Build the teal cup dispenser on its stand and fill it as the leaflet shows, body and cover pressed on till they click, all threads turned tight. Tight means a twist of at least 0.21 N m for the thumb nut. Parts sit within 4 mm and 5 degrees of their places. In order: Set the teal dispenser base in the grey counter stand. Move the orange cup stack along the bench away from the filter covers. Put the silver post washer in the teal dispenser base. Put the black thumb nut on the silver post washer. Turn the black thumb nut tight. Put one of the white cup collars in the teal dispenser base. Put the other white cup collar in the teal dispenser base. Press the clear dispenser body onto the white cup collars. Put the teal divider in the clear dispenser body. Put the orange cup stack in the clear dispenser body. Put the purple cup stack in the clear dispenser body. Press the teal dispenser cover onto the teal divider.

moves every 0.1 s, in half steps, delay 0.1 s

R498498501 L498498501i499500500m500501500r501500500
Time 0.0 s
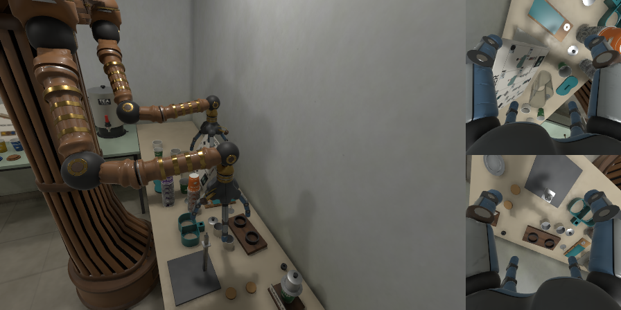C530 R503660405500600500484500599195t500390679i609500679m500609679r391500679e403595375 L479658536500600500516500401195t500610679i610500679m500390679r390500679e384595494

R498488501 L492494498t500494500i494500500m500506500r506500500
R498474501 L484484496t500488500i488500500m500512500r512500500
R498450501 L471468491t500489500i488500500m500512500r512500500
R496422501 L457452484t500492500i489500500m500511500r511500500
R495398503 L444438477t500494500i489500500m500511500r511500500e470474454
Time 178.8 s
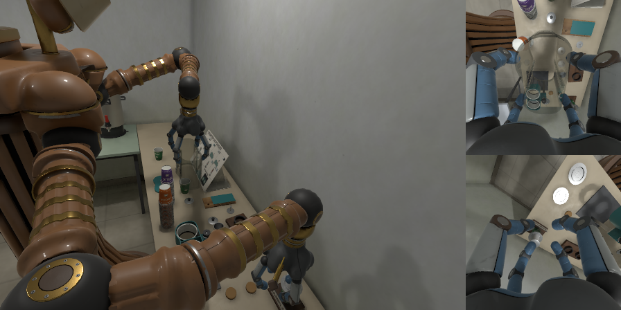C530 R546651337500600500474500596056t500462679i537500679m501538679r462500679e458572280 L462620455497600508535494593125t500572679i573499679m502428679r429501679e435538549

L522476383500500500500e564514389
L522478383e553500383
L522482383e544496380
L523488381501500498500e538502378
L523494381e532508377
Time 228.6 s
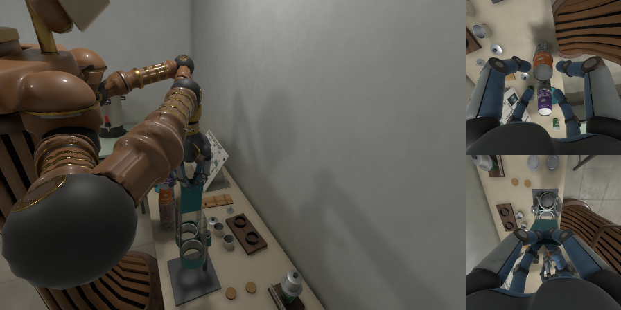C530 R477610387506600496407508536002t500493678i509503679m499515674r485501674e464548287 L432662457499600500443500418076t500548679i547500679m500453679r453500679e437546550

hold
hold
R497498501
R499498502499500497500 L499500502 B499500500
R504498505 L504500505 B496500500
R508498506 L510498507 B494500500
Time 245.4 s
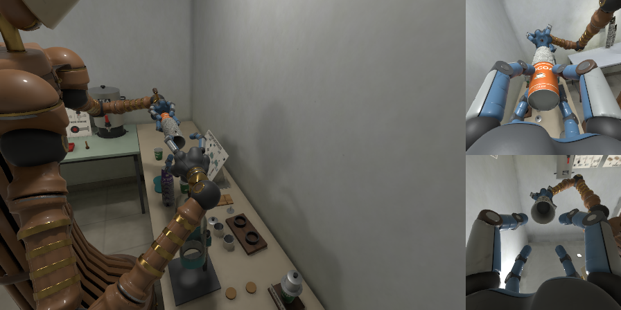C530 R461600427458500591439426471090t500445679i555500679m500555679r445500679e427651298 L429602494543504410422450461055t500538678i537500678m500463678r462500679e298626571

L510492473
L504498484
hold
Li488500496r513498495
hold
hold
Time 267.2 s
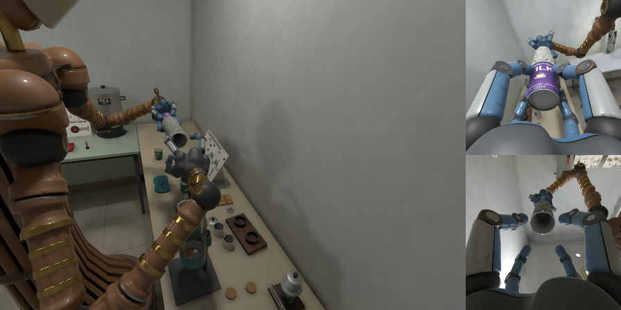C530 R461601427457500590438427471090t500445679i555500679m500555679r445500679e426653300 L432600490543500410422450463055t500537679i537500679m500463679r463500679e308645561

hold
R495500504t500501500i499500500m500499500r501500500
R492500511t500504499i494500499m500494499r506500499
R488500523t500502500i497500500m500498500r502500500
R484502534502500501500t500502499i496500499m500497499r503500499e511506513
R479502543t500506499i492500498m500492498r507500498e512506516
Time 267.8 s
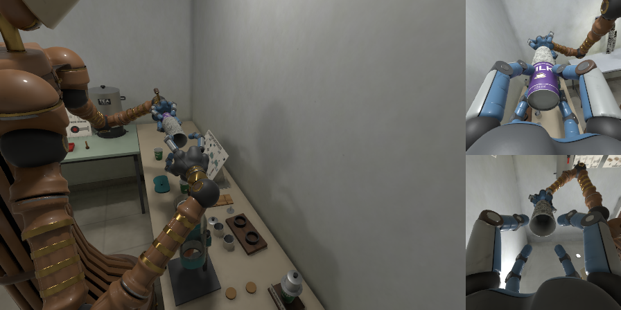C530 R459601431457500590438427470084t500448678i551500679m500552679r448500678e427654302 L432600490543500410422450463055t500537679i537500679m500463679r463500679e308645561

R476500544t500500501i501500500m500500501r500500501e516506517
R479500539t500499501m500502501e515504515
R483498532e513502514
R487498520e509500509
R493498510e504500505
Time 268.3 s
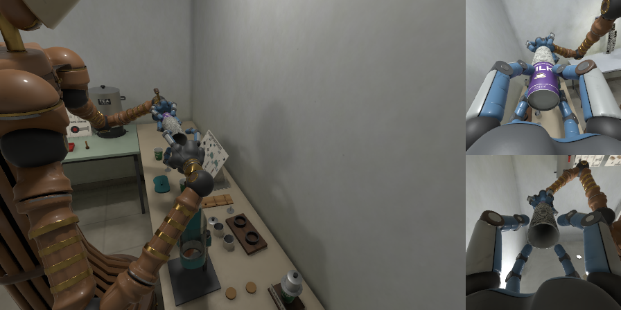C530 R454601442457499590439427470083t500449679i551500679m500551679r449500679e431655306 L432600490543500410422450463055t500537679i537500679m500463679r463500679e308645561

R496500503e504500502
hold
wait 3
Rt500503500i498500500m500497500r504500500
Rt500505500i496500500m500495500r506500500
Rt500505500i496500500m500495500
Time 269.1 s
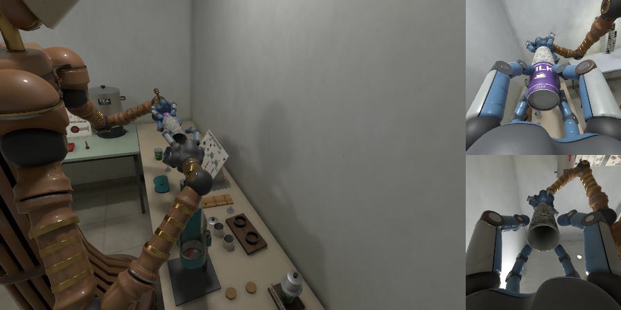C530 R454601442457499590439427470080t500450679i551500679m500550679r451500679e431655306 L432600490543500410422450463055t500537679i537500679m500463679r463500679e308645561

Rt500505500i496500500m500495500r506500499
Rt500505500i496500500m500495500r506500499
Rt500505500i496500500m500495500r506500500
Rt500505500i496500500m500499500r500501500
Rt500501499i499500500m500498499r502500499
Rt500504498i494500498m500492497r507500497
Rt500507497i489499497m500486496r513500496
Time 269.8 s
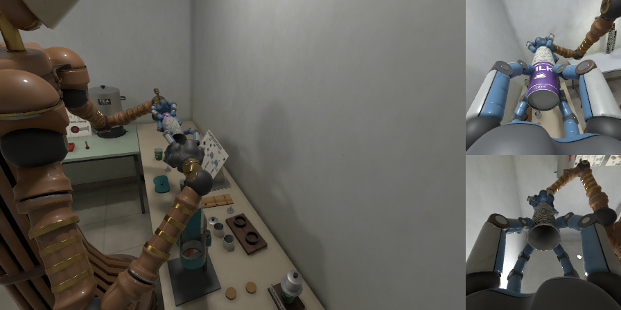C530 R454601442457499590439427470068t500457679i545500679m500545679r457500679e431655306 L432600490543500409422450463055t500537679i537500679m500463679r463500679e308645561

Rt500510497i487500496m500485495r515500495
hold
Rr513500496
hold
Ri488500496
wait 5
Lt500496499i493500498m500507498r507500498
Lt500499500i499500500m500501500r501500500
Lt500501500i501500500m500499500r499500500
Lt500501500i501500500m500498500r498500500
Lt500502499i502500499m500498499r498500499
Lt500503499i503500499m500498499r498500499
Lt500508500i508500500m500492500r491500500
Ri488501496m499487496 Lr491500500
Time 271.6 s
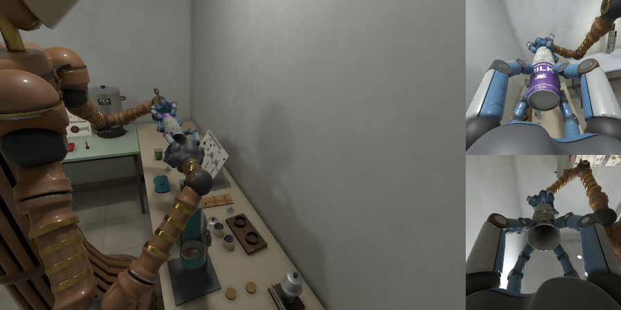C530 R454601442457499590439427470065t500458679i544500678m500543679r458500679e431655306 L432600490543500410422450463062t500541678i541500678m500459679r459500679e308645561

hold
Lr498500500
Li501500500r501500500
Li501500500
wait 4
L497498496
hold
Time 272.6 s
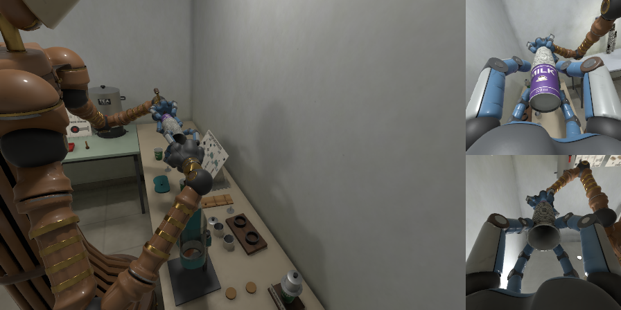C530 R454601442457499590438427470065t500458679i544500678m500543679r458500679e432655306 L432600490543500410422450463075t500547679i548500679m500452679r452500679e308645561

hold
hold
L492500511t500494500i494500500m500506500r505500500
L485500528t500489500i488500500m500512500r511500500
L473498554t500488500i488500500m500513500r511500500
R497498496 L462502575503500499500t500488500i487500500m500513500r512500500e466492495
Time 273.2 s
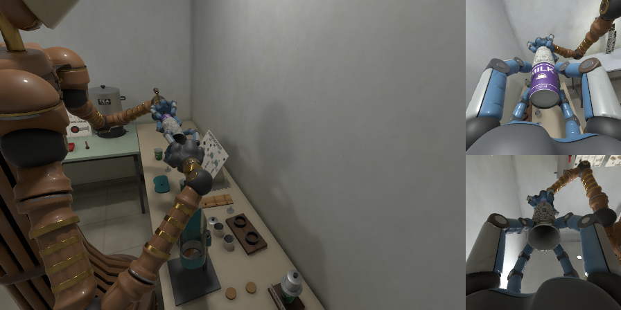C530 R454601442457499590438427470065t500458679i544500678m500543679r458500679e432655306 L431600491543500410422450463069t500544679i545500679m500455679r455500679e306645560

R502498488 L454520586511502497500t500500499i498500499m500502499r501500499e460484499
R510496473500500500500 L454542586522502493500t500499498i496500497m500504497r504500497e461480502
R520484450491500495500 L458568570537504490500t500491496i487500494m500513494r513500495e469480504
R527470433482500491500 L465586552548506487500t500488497i485500495m500515495r515500496e476478507
R526458430473498488500e548420453 L474586536550508488500t500500502i501500502m500500502r499500502e483476511
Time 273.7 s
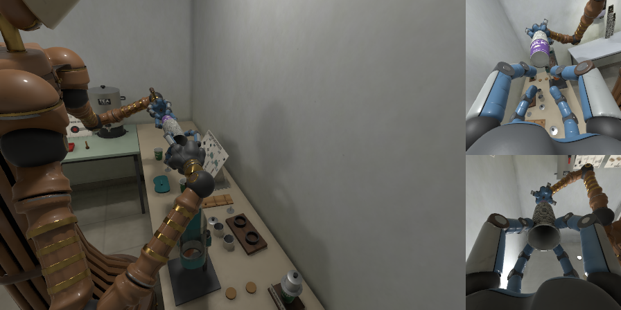C530 R457600437458502591437427473065t500459679i544500678m500543679r458500679e432652302 L419610514543512410419460456042t500532677i530500676m500470677r468500676e295643558

R523450435467498485500e561420471 L479576527546510491500t500502503i504500504m500496504r497500504e490476515
R521446443466500484500e564402466 L481568524545512492500t500504502i505500503m500495503r496500503e491476516
R518448450464500483500i488500496r514500495e559378457 L481564522543512491500t500501501i503500502m500498502r498500502e493476517
R514450453464498483500e552366458 L483560518542512493500t500499500i501500500m499500500r501500500
R511452454464498483500e544362465 L482560517542514493500t500496499i495500498m500506498r506500498
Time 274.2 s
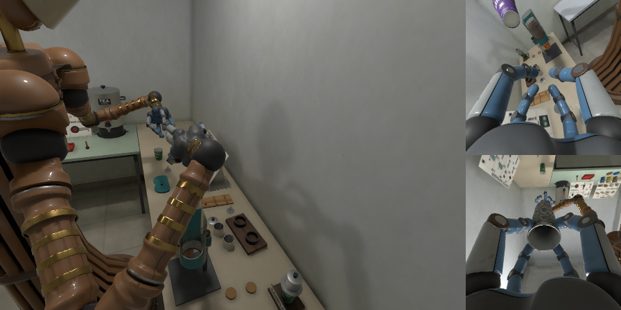C530 R463590421460532586428431493065t500459679i544500678m500543679r458500679e446625290 L414630522539541417413486452037t500529678i528500678m500473678r471500678e291638560

R513452455464500483500e534360471 L483560516542518493500t500499499i498500499m500503499r503500499
R515450456462500482500e530358482 L484562517542518493500t500496498i494500498m500507497r507500497
R515450456460498481500e524352490 L484562517543520496500t500501501i502500502m500496501r498500501
R515450451457498479500 L484568517545522497500m500496502
R515448447452500479500 L484572517547526498500
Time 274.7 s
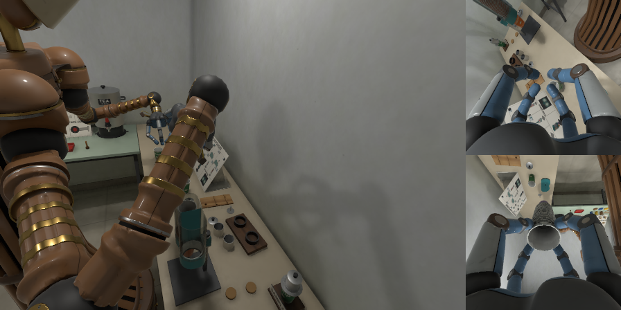C530 R469577407470570565416448517065t500458679i544500678m500543679r458500679e455585282 L409650528530570435406511468029t500526677i525500677m500477677r476500677e289633563

R518446441451500478500e501348514 L482580517550530500500
R522444434448500474500e491352518 L482586517552532501500
R524452426448500474500e482372517 L482594517553536503500
R526468418449500477500e476398515 L481600519551536507500
R523502431458500482500e466420504 L482604517547534509500
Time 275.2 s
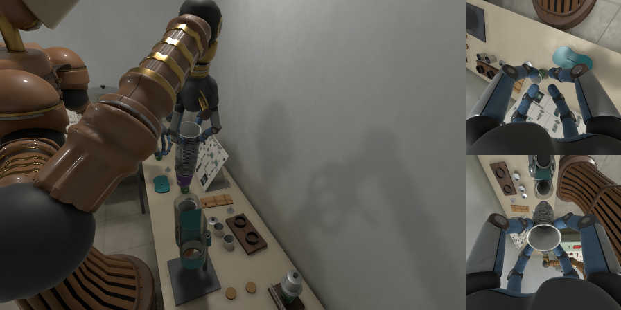C530 R475564388489596525408480534065t500458679i544500678m500543679r458500679e453547285 L404675534516593466402518504036t500528679i527500679m500472679r472500679e291628567

R515538456467500485500e462436498 L484604517542534511500
R505550478480500491500e479468498 L486596513533528511500
R500538491491500495500e495496497 L488584509525520509500
R499520497 L492562502515512506500
L496538500508504502500
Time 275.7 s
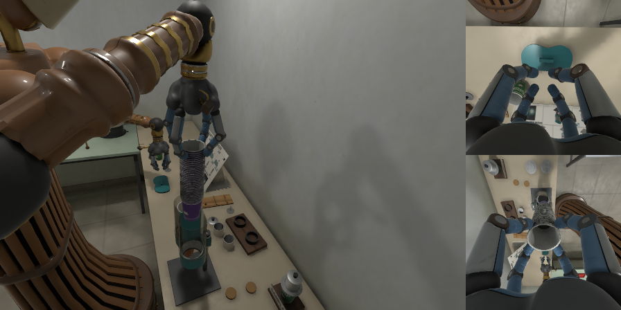C530 R480571377500600500407500537065t500458679i544500678m500543679r458500679e446534284 L400702540501600496407503535036t500528679i527500679m500472679r472500679e299626571

L496520498
hold
L498500499500500500500
hold
hold
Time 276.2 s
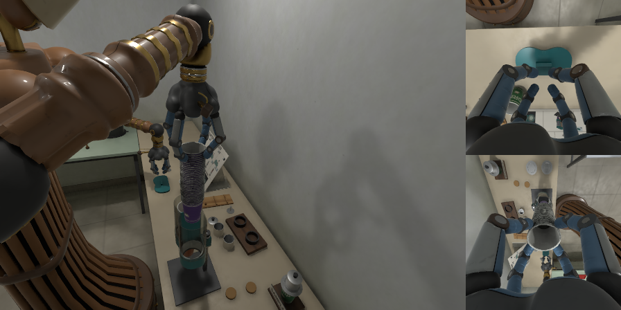C530 R479572377500600500407500537065t500458679i544500678m500543679r458500679e446535284 L400708540500600500407500537036t500528679i527500679m500472679r472500679e301628571

hold
hold
R496500498
R496508498502500501500
R498520499504498502500
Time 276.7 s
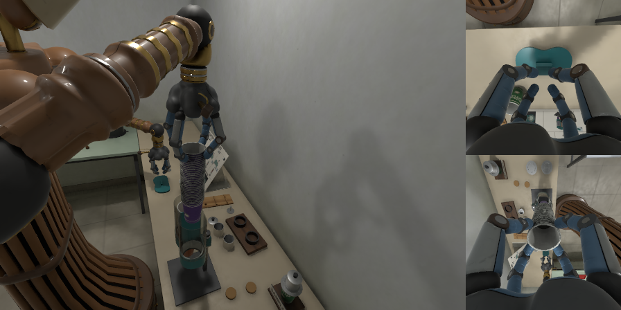C530 R480573377500600500407500537065t500458679i544500678m500543679r458500679e446535284 L400708540500600500407500537036t500528679i527500679m500472679r472500679e301628571

R499542497505498503500e496524486
R500562496507498504500e479512480
R499578497e483520477
R496586498503500499500e498538483
R498592499e507550488
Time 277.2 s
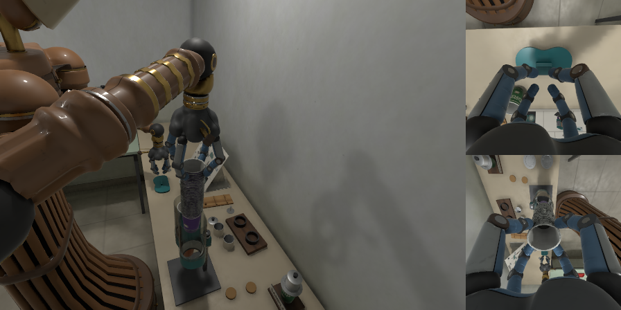C530 R480589377497600504407496535065t500458679i544500678m500543679r458500679e444540280 L400708540500600500407500537036t500528679i527500679m500472679r472500679e301628571

R498592499e507550488
R498590499e507550490
R496590500e506548492
R496588500e506552492
R496584498e506550494
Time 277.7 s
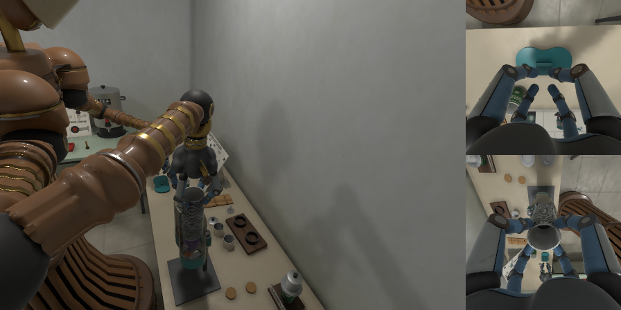C530 R480615377497600505407496535065t500458679i544500678m500543679r458500679e445554277 L400708540500600500407500537036t500528679i527500679m500472679r472500679e301628571

R497572501i489500496m499486495r515500494e506546494
R496558500e505536498
R498538499e503518499
R498520499
R496506500
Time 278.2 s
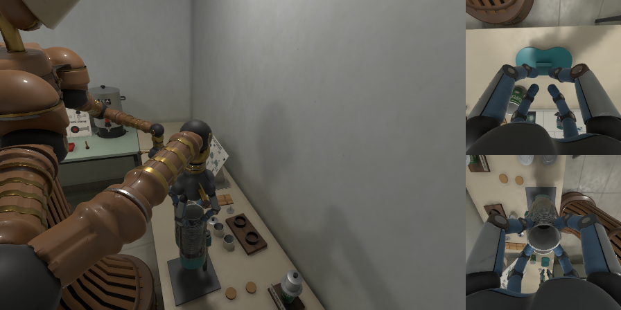C530 R480631377497600505407496535065t500458679i544500678m500543679r459500679e446564276 L400708540500600500407500537036t500528679i527500679m500472679r472500679e301628571

hold
R498498499
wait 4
R497498501
hold
hold
hold
R497500501
R497504501
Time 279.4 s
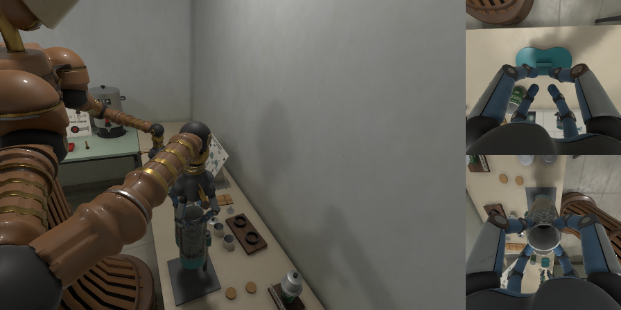C530 R480632377498600505407496536065t500458679i544500678m500543679r459500679e446565276 L400708540500600500407500537036t500528679i527500679m500472679r472500679e301628571

R498508499
R498508499
R498508499502500501500
R496506500
hold
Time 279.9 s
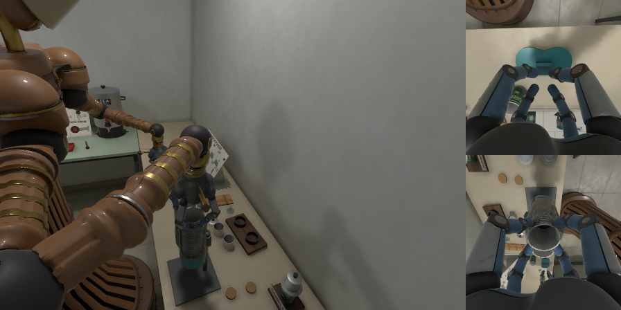C530 R480634377497600505407496535065t500458679i544500678m500543679r459500679e446567276 L400708540500600500407500537036t500528679i527500679m500472679r472500679e301628571

R497500501
hold
Rt500508497i490500497m499487495
Rt500504499i495500499m499494498r507500498
R498498499t500499500i499500500m500500501r500500501
R498496499i501500500m500501500r499500500
R496494498t500498500i502500500m500501500r499500500
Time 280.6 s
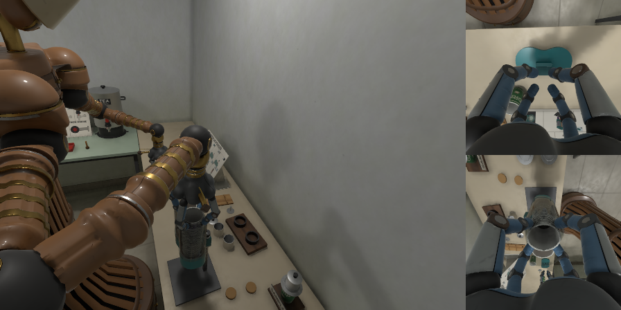C530 R480635377497600505407496535067t500458679i544500678m500544679r458500679e447567276 L400708540500600500407500537036t500528679i527500679m500472679r472500679e301628571

R498492499t500498500i503500500m500502499r498500499
R498492499t500497499i503500499m500503499r497500499
R498494499t500496500i504500500m500504500r495500500
Rt500496500i502500501r496500500
Rm500501500
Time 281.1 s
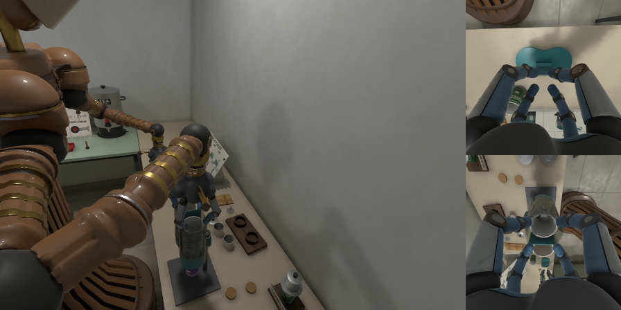C530 R480633377497600505407496535074t500454678i548500678m500548679r454500679e446566275 L400708540500600500407500537036t500528679i527500679m500472679r472500679e301628571

hold
hold
R497490501 L497502501
R497478501 L497508501
R502458492 L496520500
R509436480498500499500e487460495 L496532500
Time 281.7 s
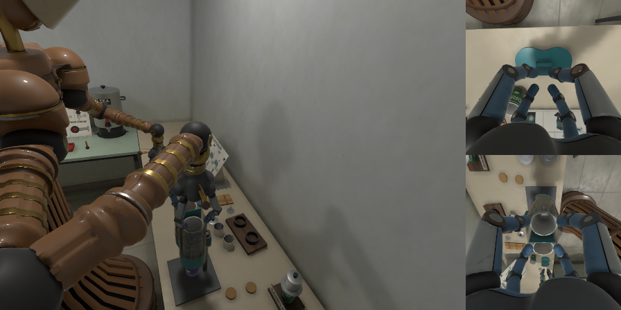C530 R480631377497600505407496535078t500451679i549500679m500548679r451500679e446565276 L400709540500600500407500537036t500528679i527500679m500472679r472500679e301628571

R525432457e474462489 L496540500
R542442430498500499500e463480480 L496548498
R555454409498500499500e458488477 L499552497
R562464402496500498500e461492479 L499550497
R563472400e471496487 L498544499
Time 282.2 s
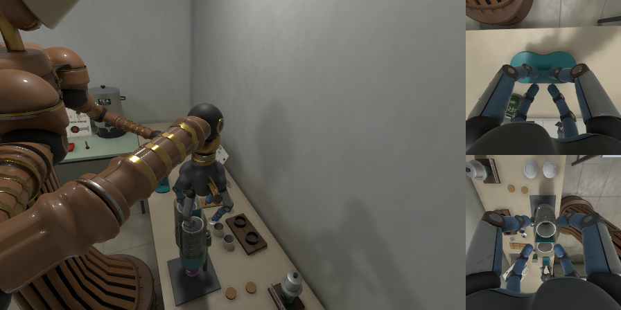C530 R489616363498600504407497535078t500451679i549500679m500548679r451500679e437558271 L399721540500600500407500537036t500528679i527500679m500472679r472500679e301632568

R563476400495500497500e474494489 L500536500
R562482402495500497500e483496493 L499526502
R559488402495500497500e488504493 L497518501
R553498415e495502497
R543508428 L498502499
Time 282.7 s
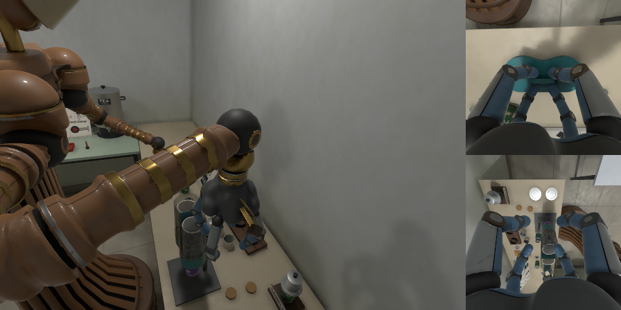C530 R505610339499600502406498535078t500451679i549500679m500548679r451500679e430558267 L399730540500600500407500537036t500528679i527500679m500472679r472500679e301636566

R529514450496500498500
R514518474
R505512491
hold
hold
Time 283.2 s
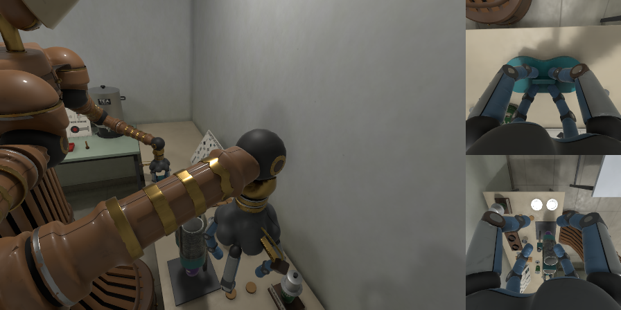C530 R514613324499600501406499535078t500451679i549500679m500548679r451500679e429561266 L400730540500600500407500537036t500528679i527500679m500472679r472500679e301636566

hold
R497500501
hold
hold
hold
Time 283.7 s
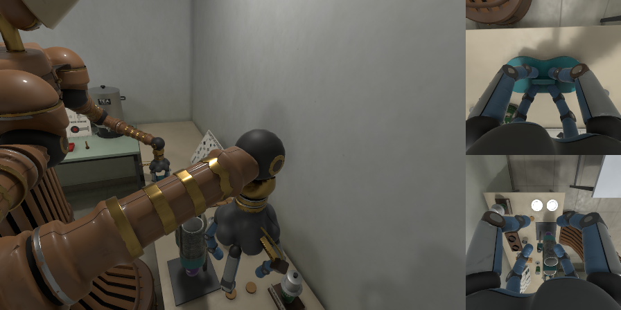C530 R515614324500600500406500535078t500451679i549500679m500548679r451500679e429561266 L399730540500600500407500537036t500528679i527500679m500472679r472500679e301636566

R496498503 L496500503
hold
R497498501
hold
Lt500497500i496500500m500504500r503500500
Lt500495500i495500500m500506500r504500500
Lt500495500i494500500r505500500
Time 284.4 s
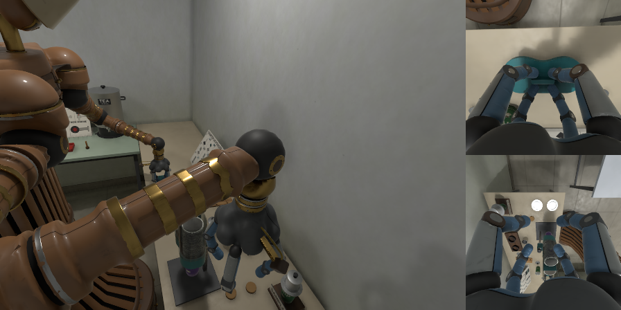C530 R515614324500600500406500535078t500451679i549500679m500548679r451500679e430561267 L399730540500600500407500537032t500526679i526500679m500474679r473500679e301636566

Lt500495500i494500499m500506499r505500500
Lt500495500i494500499m500506499r505500500
Lt500495500i494500500m500506500r505500500
Lt500499500i500499500m500500499r505500500
Lt500495497i493500496m500508496r507501496
Lt500488493i482499489m501519489r517501490
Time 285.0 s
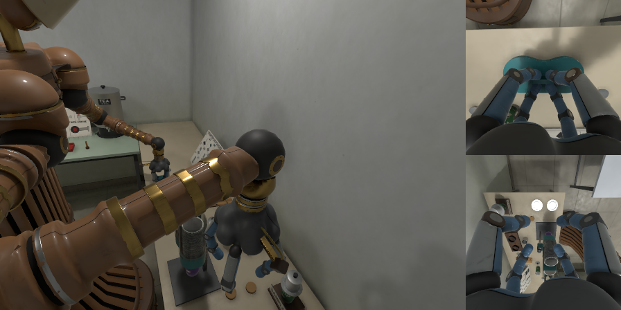C530 R515614324500600500406500535078t500451679i549500679m500548679r451500679e430561266 L399730540500600500407500537020t500520680i520500680m499480680r479499680e301636566

Lt500481489i473499483m501528483r525501483
Lt500481488i473498482m502527482r526502482
Li476496484m504525484r524504485
Lt500484490i480492487m505523485r521507487
Lm505523485r521508487
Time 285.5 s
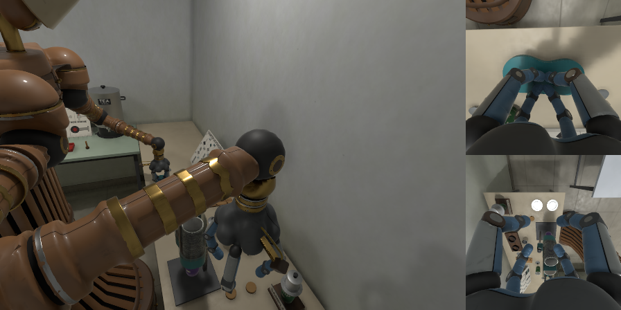C530 R515614324500600500406500535078t500451679i549500679m500548679r451500679e430561266 L399730540500600500407500537011t500516677i513505675m497485677r485495676e301636566

Li480491487r521509487
L500496500
L500484500i480490487m506523485r521510486
L498468499
L499440497i480488487m507523485r521512486
L502416492
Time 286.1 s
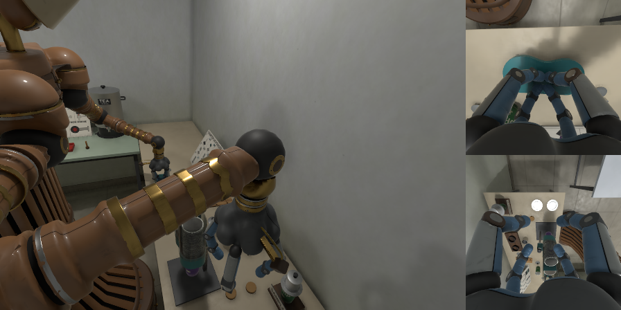C530 R515614324500600500406500535078t500451679i549500679m500548679r451500679e430561266 L399727540500600500407500538011t500516677i513505676m497485677r485496676e301635567

L511400476i480487487r521513486
L519394460502500501500
L524394447t499483489i480486486m508523484r521514486
L529400438501498503500
L532406431i480485487r521516486e598480530
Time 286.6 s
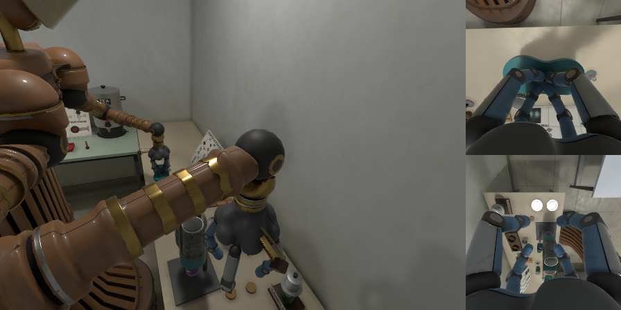C530 R514614324500600500406500535078t500451679i549500679m500548679r451500679e430561266 L403701532500600501407500537011t500516677i513504676m497485677r485496676e307629572

L535410426e613458538
L537412422502498501500i480484487m509523485r521517486e624468528
L536414420e632486507
L538418416t499483489i480483486m510524484r521518485e637494494
L539420414499498502500e643490484
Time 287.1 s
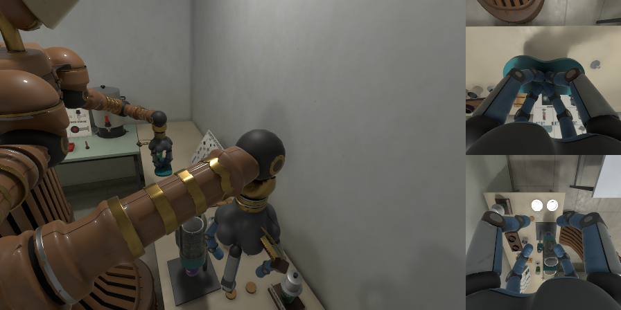C530 R515614325500600500406500535078t500451679i549500679m500548679r451500679e430561267 L413676512499600503406498535011t500516677i513504676m497485677r485496676e337623579

L539422414e645484476
L540424413502498501500e650476467
L541426411502498501500e651470456
L542428409502498501500t499483489i480482486m511524484r521518486e646460449
L542430409
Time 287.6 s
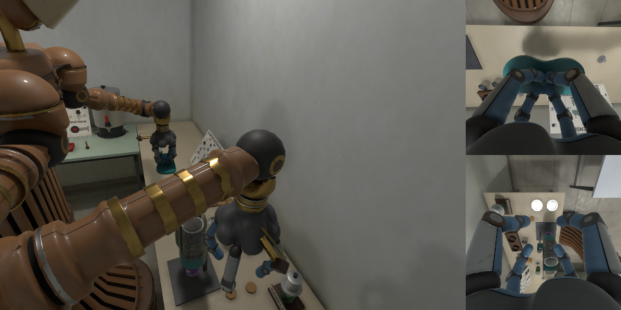C530 R515614324500600500406500535078t500451679i549500679m500548679r451500679e429561266 L424657491499600504406497534011t500516677i513504676m497485677r485496676e377617571

L542430409500498500500
L543434407500496500500
L544436406t499483489m512524484
L544436406500498500500t499483489m513524484e600440415
L544438406502498501500t499483489e591434415
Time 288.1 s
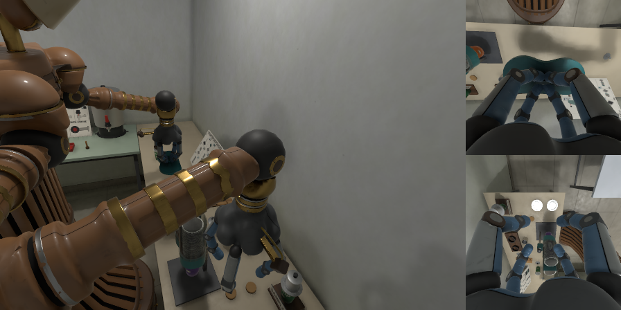C530 R515614324500600500406500535078t500451679i549500679m500548679r451500679e429561266 L436638466497600506405496531011t500516677i513504676m497485677r485496676e411604552

L543440403t499483489
L543442403501498498500t499483489
L543446403t498482489m513524484
L546448402499498497500t498482489e553444406
L546452402500498500500t498482489m514524484
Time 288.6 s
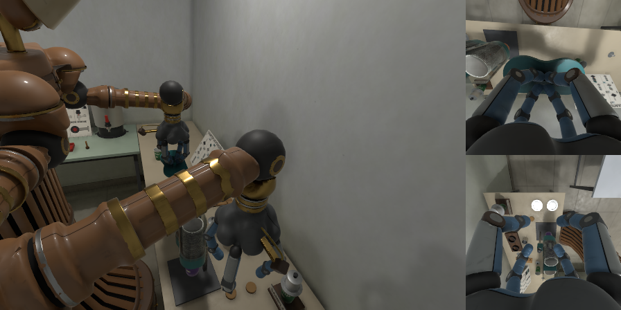C530 R515614324500600500406500535078t500451679i549500679m500548679r451500679e429561266 L450620437496600508405494529011t500516677i514504676m497485677r485496676e433588527

L546454402500498500500t498482488m514524483
L546462402t498482488
Re505500503 L545468404499498497500t498482488e523442406
L544476401t498482488i479482485m515524483e513400412
L548486398500500496500t498482488e504380409
